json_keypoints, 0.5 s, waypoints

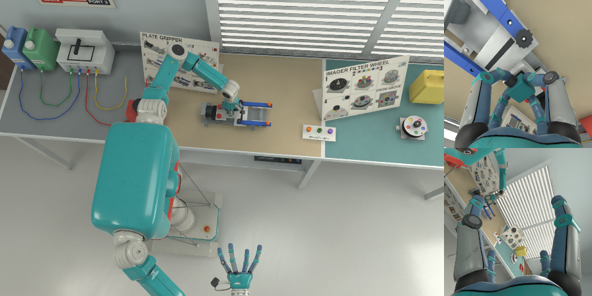R 420 -233 532, -10 99 -8, 92 12 36, 126, tips 0 -73 123, 72 0 123, 0 72 123, -72 0 123. L 317 491 97, 0 1 -100, 0 -100 -1, 30, tips 0 21 122, 24 0 122, 0 -22 123, -26 0 122. Base. Camera 445 -314 1814, -9 32 -94, 99 9 -6
{"right": {"points": [431.6, -351.7, 540.7, 352.1, -241.5, 505.1, 487.0, -223.8, 558.4], "thumb": [0.0, -72.6, 123.2], "index": [72.4, 0.0, 123.3], "middle": [0.0, 72.4, 123.3], "ring": [-72.4, 0.0, 123.3]}, "left": {"points": [316.9, 489.8, 217.3, 316.7, 465.9, 97.1, 316.7, 515.5, 97.5], "thumb": [0.0, 21.2, 121.8], "index": [24.2, 0.0, 122.5], "middle": [0.0, -21.8, 122.6], "ring": [-25.8, 0.0, 122.0]}, "base": [0.0, 0.0, 0.000]}

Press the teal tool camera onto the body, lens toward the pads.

{"right": {"points": [431.6, -352.2, 540.5, 352.1, -241.9, 504.8, 486.9, -224.3, 558.2]}, "left": {"points": [317.0, 488.9, 219.6, 316.8, 461.0, 99.4, 316.7, 518.7, 99.9], "thumb": [0.0, 25.8, 122.1], "index": [28.8, 0.0, 123.1], "middle": [0.0, -26.6, 123.4], "ring": [-30.4, 0.0, 122.7]}, "base": [-0.1, 0.0, 0.000]}
